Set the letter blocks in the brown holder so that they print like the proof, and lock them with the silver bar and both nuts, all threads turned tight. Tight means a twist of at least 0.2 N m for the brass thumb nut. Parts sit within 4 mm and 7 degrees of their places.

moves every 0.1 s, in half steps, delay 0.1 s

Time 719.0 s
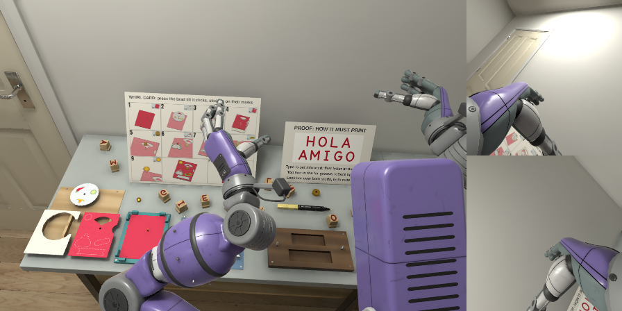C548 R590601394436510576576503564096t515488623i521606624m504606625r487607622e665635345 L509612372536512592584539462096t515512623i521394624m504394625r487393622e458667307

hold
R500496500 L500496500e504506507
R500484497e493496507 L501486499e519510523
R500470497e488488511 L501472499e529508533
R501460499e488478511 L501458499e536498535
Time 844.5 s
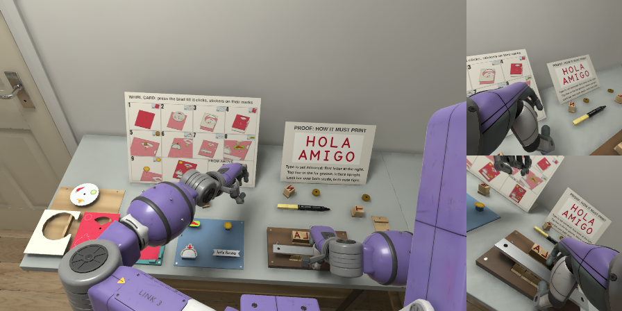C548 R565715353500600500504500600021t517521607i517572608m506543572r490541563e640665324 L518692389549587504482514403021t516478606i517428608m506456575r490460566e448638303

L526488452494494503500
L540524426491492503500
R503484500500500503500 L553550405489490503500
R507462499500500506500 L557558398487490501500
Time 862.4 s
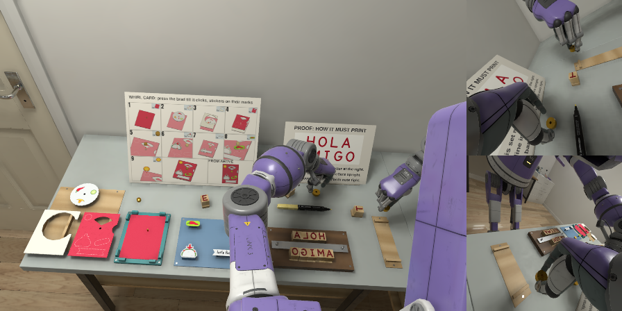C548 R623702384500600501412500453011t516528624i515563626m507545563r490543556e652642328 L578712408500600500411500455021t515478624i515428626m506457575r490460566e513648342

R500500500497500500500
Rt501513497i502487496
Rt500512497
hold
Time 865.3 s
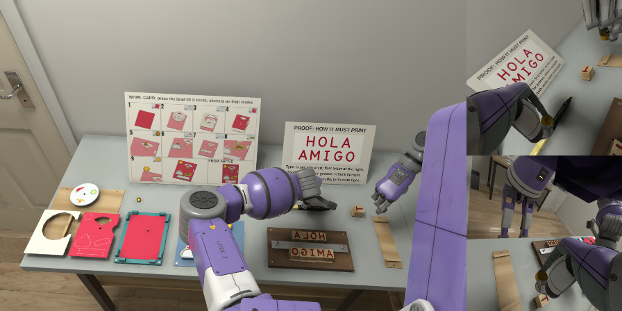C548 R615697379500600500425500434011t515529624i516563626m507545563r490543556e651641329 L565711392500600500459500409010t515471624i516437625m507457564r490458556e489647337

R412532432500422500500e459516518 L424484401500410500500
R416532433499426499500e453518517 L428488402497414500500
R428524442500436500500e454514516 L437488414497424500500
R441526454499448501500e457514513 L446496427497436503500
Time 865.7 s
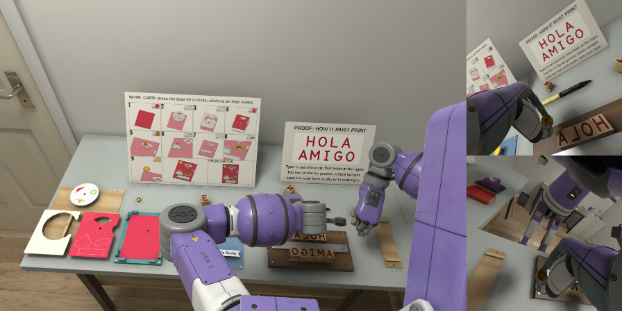C548 R598704365501600501469501405011t515529624i516563626m507545563r490543556e644644332 L550708372501600501519501402011t515471624i516437625m507455563r490457555e480652331

R462528472499466501500 L464508451497456503500
R479528484500480500500 L481518469497474503500
R490518493 L492516486497488503500
hold
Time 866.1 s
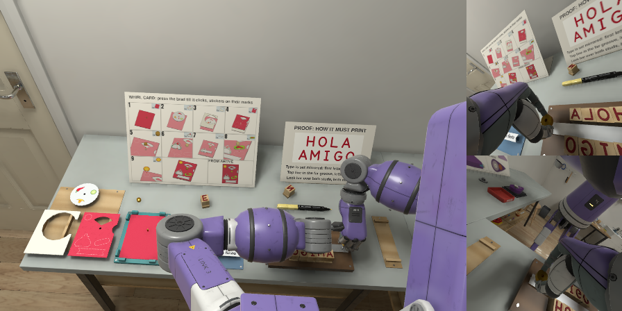C548 R589709358500600501497501400011t515529624i516563626m507545563r490543556e637647334 L542709361501600501551500414011t515471624i516437625m507455563r490457555e480656328

hold
hold
hold
hold
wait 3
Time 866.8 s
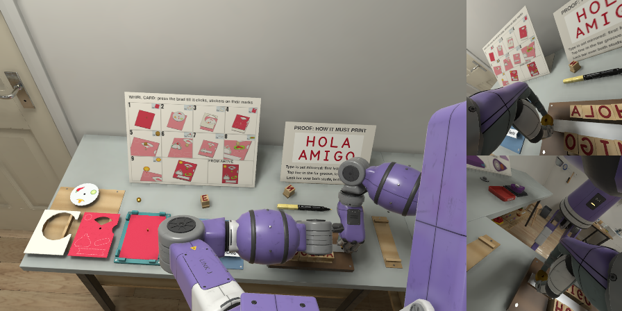C548 R588710358500600501497501400011t515529624i516563626m507545563r490543556e636647334 L541710360500600500552500415011t515471624i516437625m507455563r490457555e480657328

hold
R501504501497500500500 L499504501
R501508501 L497508503501500499500
R500512500 L496512501
R499510501 L497510500
R500510500 L500510500
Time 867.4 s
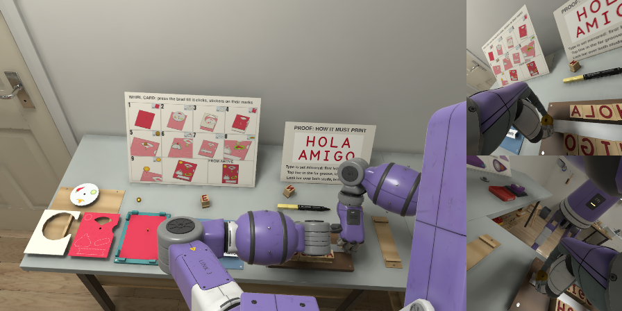C548 R589711358500600500497500400011t515529624i516563626m507545563r490543556e636648334 L541711360500600500552500415011t515471624i516437625m507455563r490457555e480658328

R500510500 L503510500
R500510500 L501512499499502499500
R500508500 L500510500
L500506500500500500500
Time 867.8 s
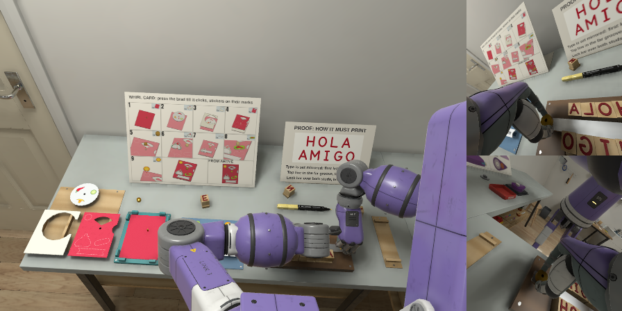C548 R589714358500600500497500400011t515528624i516563626m507545563r490543556e635649334 L541713360500600500552500415011t515471624i516437625m507455563r490457555e480658327

R500500500 L500500500500500500500
Rt502514496i501486495
R500500500 L500500500
hold
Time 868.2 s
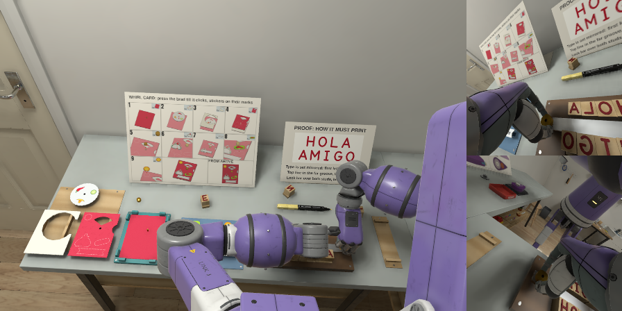C548 R589714358500600500497500400011t515528624i515563625m507545563r490543556e635649334 L541714360501600500552500414011t515471624i516437625m507455563r490457555e479659327

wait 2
R501500501501548501500t503516496i503485495 L500500500500546500500
R501502501501596501500t502514497i502487496 L501500501500594500500t503485496i502516495
R501500501500616500500t502512497i502488496e587514455 L500500500501616501500t503487497i502513496e413440462
R501500501500618500500t502510497i501489497 L500502500500618500500t502489497i501512496
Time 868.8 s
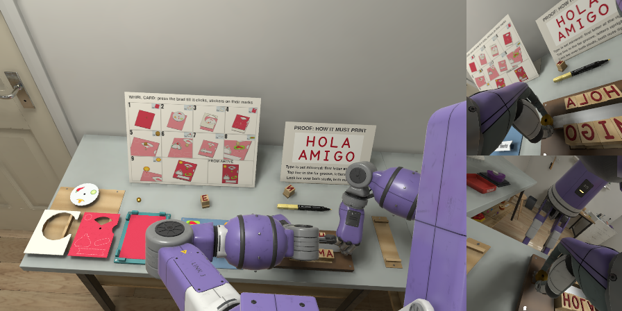C548 R588714358500600500465500406011t515528624i516563625m507545563r490543556e642651331 L541714360500600500522500402011t516472624i516437625m507455563r490457555e472655324

R503502503500616500500t502509498i501491498 L500502500499616499500t500490498i501510497e436436465
R504502501500612503500t502507498i501492498e585500438 L500500497499612499500t499492498i501509497
R503500500500594503500 L499500499500594497500
R503500500500578503500t501505499i501492498r500500501 L500502500500576497500
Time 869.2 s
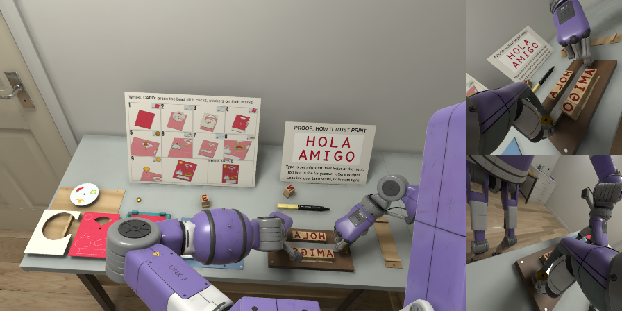C548 R589714358501600500408501461011t516529624i515564626m507545563r490543556e659652320 L541714360499600500444499417011t517471624i515436625m507455563r490457555e459642318

R501502501500564500500m500500501 L500502500499564499500t500491498i502513497e508442523
R503502500500562500500t501506499i501491498 L500500500499562499500t500490497i502514496
R503500500501560501500 L499500501500556500500t500489497i502515495
R501500499501558501500 L499502501501554501500t500490498i502514496e515494516
